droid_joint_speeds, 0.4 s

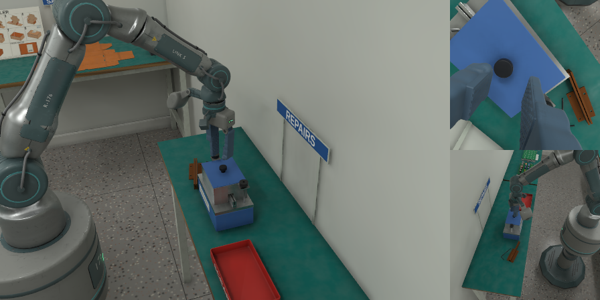R joints -22 28 102 1 51 -22, 529 202 204, -1 1 -100, -68 73 1, 34. Torso joints 195. Base. Camera 438 -901 898, 9 84 -53, 99 -13 -3

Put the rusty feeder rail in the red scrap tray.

[-0.22, 0.05, -0.04, -0.02, -0.01, 1.64, 0.65, 0.000, 0.000, 0.000, 0.000]
